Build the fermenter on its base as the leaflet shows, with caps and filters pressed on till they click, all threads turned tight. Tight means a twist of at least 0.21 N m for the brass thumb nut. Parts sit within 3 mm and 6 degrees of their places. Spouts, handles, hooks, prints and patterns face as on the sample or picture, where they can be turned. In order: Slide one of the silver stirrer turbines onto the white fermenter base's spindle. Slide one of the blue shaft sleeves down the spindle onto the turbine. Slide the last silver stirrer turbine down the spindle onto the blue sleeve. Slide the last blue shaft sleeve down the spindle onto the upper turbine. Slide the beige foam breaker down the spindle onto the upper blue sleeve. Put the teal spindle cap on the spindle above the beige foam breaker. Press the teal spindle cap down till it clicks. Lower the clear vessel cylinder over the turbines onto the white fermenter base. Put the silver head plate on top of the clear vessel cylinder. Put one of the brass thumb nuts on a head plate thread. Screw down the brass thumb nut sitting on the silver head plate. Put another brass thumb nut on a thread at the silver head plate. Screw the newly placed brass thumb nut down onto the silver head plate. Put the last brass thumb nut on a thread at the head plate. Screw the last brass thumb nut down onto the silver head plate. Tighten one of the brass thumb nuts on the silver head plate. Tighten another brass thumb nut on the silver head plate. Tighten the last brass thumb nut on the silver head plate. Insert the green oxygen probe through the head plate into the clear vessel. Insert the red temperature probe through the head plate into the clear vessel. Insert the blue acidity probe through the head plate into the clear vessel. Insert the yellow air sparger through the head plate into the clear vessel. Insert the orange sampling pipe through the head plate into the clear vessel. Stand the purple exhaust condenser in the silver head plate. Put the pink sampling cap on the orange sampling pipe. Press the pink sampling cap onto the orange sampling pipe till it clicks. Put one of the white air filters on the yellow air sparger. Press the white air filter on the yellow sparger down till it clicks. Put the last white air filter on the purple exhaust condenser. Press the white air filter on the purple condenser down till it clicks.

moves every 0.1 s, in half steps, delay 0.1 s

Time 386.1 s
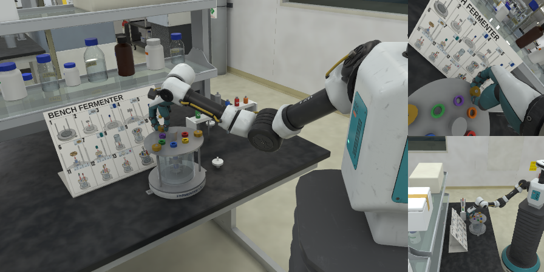C529 R457636516500600500431500572018t507530623i524559625m508567626r490542556l478541551e540614461

R507496500501520497500t517528489i497490496r500501499
R503496498500500500500
Rt518529489m497480491r500501500
hold
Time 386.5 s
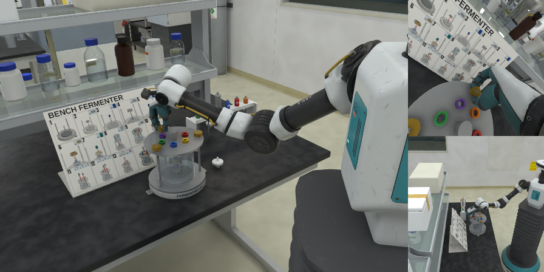C529 R457636516500600500435500576018t508530623i524559625m508568626r490542556l478542551e540614460

Rt519529488
hold
Rt516528489m500482493
R504496500t508514496i498495498m500491497
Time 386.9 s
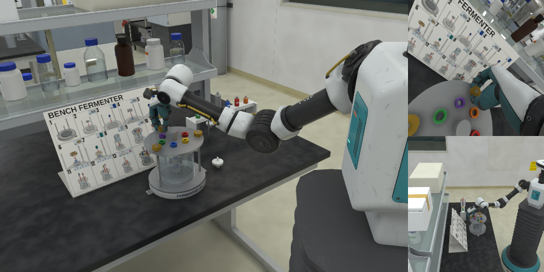C529 R457636516500600499435500576019t510529624i524560625m505568626r490543556l478542551e540614460

R507496503t499500500i499500500m500499500
Rt499498500i500502500m500502500
Rt500496500i500504500m500504500
R507496500t502492500i500511500m500508499r500499502l500499502
Rt504492500i500512500m501506499r500497504l500499503
R503484498t504496501i499509500m501501500r500498506l501498506
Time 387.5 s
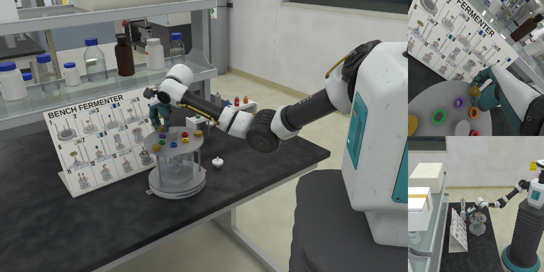C529 R458636516500600500435500576033t510523624i525568625m505574625r490542557l478541552e540614461

R500462496t504500500i499502500m501498500r500499504l500499504
R499446487500494500500t502501500
R501440474500484500500r500500502l500500502
R502452461500472500500t501500500i500499500
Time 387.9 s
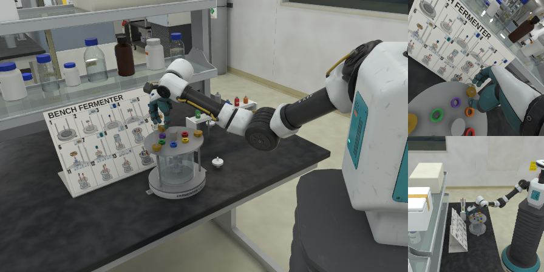C529 R458630516500600499435500576037t514521624i524573625m506573625r490540562l478540556e539612461

R501466452502464499500r500500502
R500482446502460499500r500500502l501500501
R499488444500458500500r500500502l501500501
R502494445500458500500r500500502
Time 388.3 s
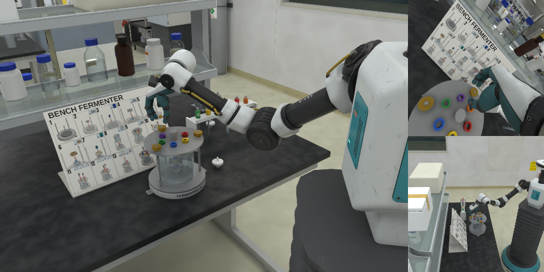C529 R457623506500600500417500556036t515521624i524572625m506573625r490540565l478540558e541614462

R503496447500460500500l500499501
R503496447500460500500
R503498447499458498500
R502500450499458498500
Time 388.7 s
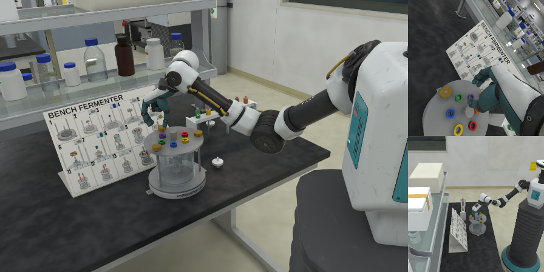C529 R457623496500600501405500531036t515521624i524572625m506573625r490540566l478539559e543616462

R502502450498460501500
R504506453498464501500
R505510457498468501500
R504516467500474500500
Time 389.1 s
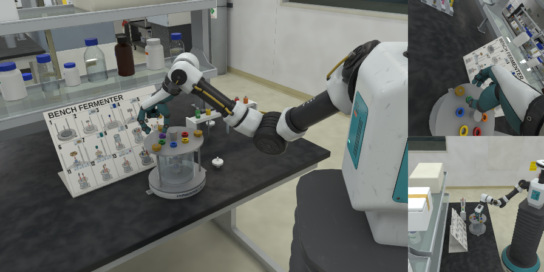C529 R458624488500600501400500507036t515521624i524572625m506573625r490540566l478539559e545617462

R501522474500480500500
R501518483500488500500
R502508492498494501500
hold
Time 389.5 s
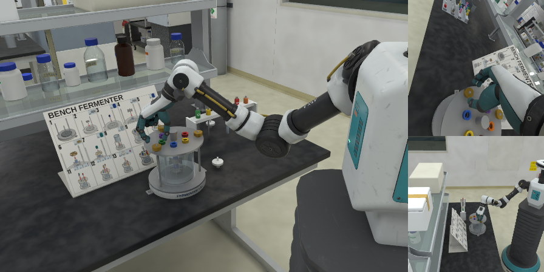C529 R458629482501600500400501492036t515521624i524572625m506573625r490540566l478539559e546618461

hold
hold
R501506497
R502514496
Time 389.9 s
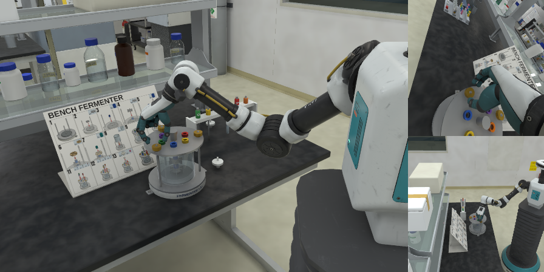C529 R458629483500600500400500491036t515521624i524572625m506573625r490540566l478539559e547618461

R502520496
R503518498
R502518499
R501516497
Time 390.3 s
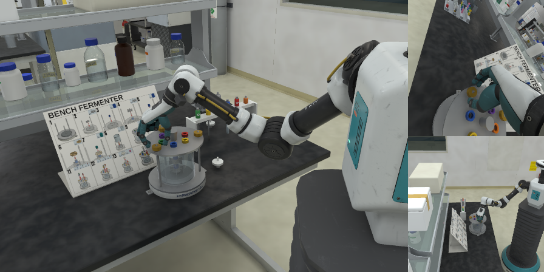C529 R458633482500600500400500491036t515521624i524572625m506573625r490540566l478539559e548620460

R501510497
hold
hold
hold
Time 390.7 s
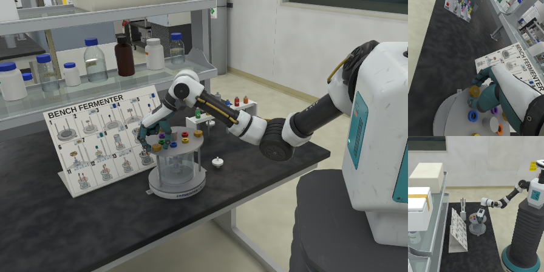C529 R458636482500600500400500491036t515521624i524572625m506573625r490540566l478539559e549620460

Rt500504500i500496500m500495500
hold
Ri500496500m500495500
Rt500503500i500496500m500495500
Rt500503500i500496500m500495500
Rt500503500i500496500m500501500
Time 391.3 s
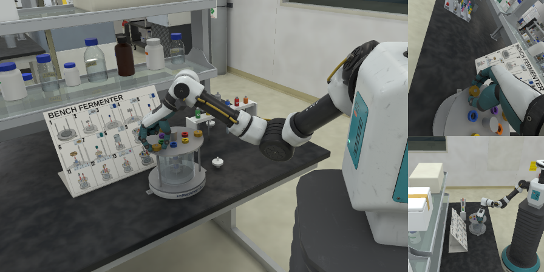C529 R458636482500600500400500491026t515526624i524567625m506567626r490540566l478539559e549620460

Rt500501500i499500500m500501499
Rt501509498i499496499m500494498r500500499l501500499
Rt502518494i499491497m499489496r500500497l501500497
Rt501516495
R502496496500508500500t502518494i499490497m500489496r500500497
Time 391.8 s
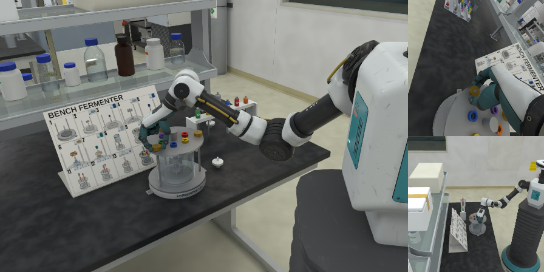C529 R458636482500600500400500491022t515529624i524565625m506566625r490540564l479539558e549620460

R502494496500520500500r500500497l501501497
R502494496500530500500t502518495
R502496496502534499500r500500497
R502496496503536501500t504521494i498489497m499488496r500501497l500500498
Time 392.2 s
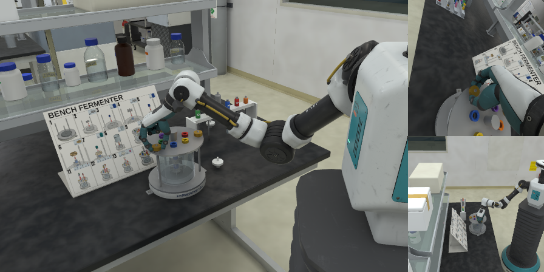C529 R458636482500600500400500506021t513529624i524565625m507566625r490540561l479540554e548623456

R502496499502536499500t506524492i498488497m499486495l500500498
R502496499500536500500t507527490i497487496m498484494r500501497
R502496499500536500500l500501499
R503496498500536500500r500501498l500501499
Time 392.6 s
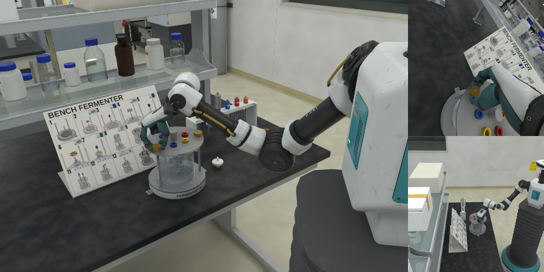C529 R458636482500600500405500530021t512529624i524564625m506566625r490541558l479540552e547625450

R503496498502536499500t508527490m500485494
R502496499502536499500
R504496500502536499500r499501499l500501499
R504496500500530500500
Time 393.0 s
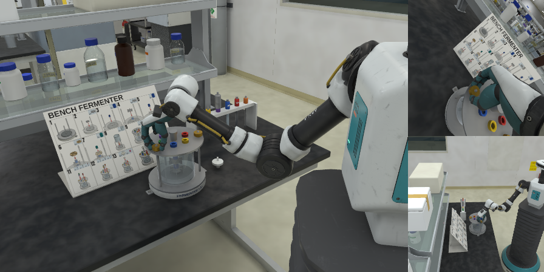C529 R458636482500600500415500552021t513529624i524564625m506566625r490542556l479541551e543626444

R504496500500522500500
R504496500500516500500
R504496500502514499500
R504496500502512499500
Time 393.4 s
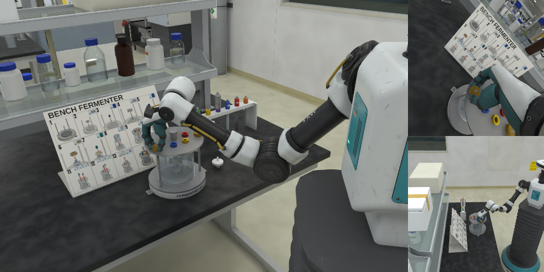C529 R457636482500600500422500563020t515530624i524563625m507566626r490542556l478542551e542626442

R504496500502512499500
R505496501500512500500
R505496501499512498500
R505496501499512498500
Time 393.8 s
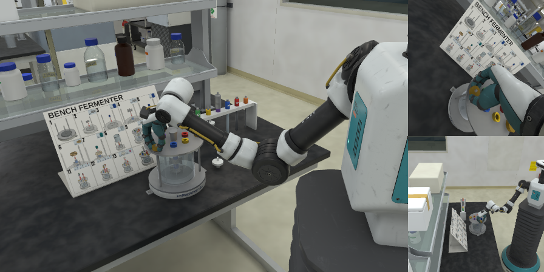C529 R457636482500600500428500570019t515530624i524563625m507566626r490542556l478542551e541626440

R507496500502514499500m499484493r500501500
R507496500502514499500
R507496500502512499500
R507496500500518500500
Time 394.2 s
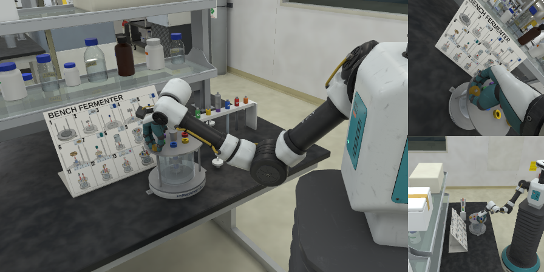C529 R457636482500600500434500575019t515530624i524563625m507566626r490543556l478542551e539625438

R507496500500526500500
R507496500499534498500
R507496500501536497500
R507496500501530497500
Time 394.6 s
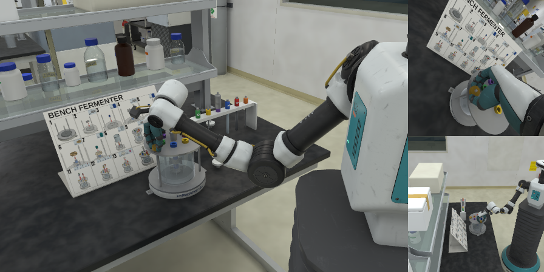C529 R457636482500600500448500586019t515530623i524563625m507566626r490543556l478542551e536624435

hold
hold
R509496499500502500500t507525491i498489496m498482492
hold
